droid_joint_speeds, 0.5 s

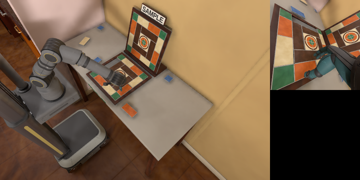R joints 53 29 4 99 40 56 -115, 403 -260 63, 0 -8 -100, 77 64 -5, 58, tips 13 4 105, 17 75 105, 3 75 105. Torso joints 505. Base. Camera 25 -777 960, 38 40 -83, 73 -68 1

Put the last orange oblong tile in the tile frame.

[0.21, 0.10, -0.14, -0.10, 0.20, -0.09, 0.22, 0.28, 0.000, 0.000, 0.000, 0.000, 0.000, 0.000, 0.000, 0.000, 0.000, 0.000, 0.000, 0.000, 0.000]
